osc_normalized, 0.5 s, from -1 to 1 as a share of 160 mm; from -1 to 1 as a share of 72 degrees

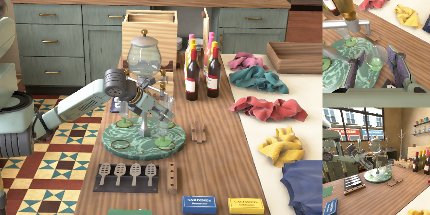R 629 359 162, 60 47 -65, 62 -78 1, 57. Base. Camera 631 -1104 858, 0 91 -42, 100 1 2

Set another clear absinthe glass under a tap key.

[0.085, 0.168, -0.088, -0.009, 0.009, 0.410, 0.12, 0.000, 0.000, 0.000]
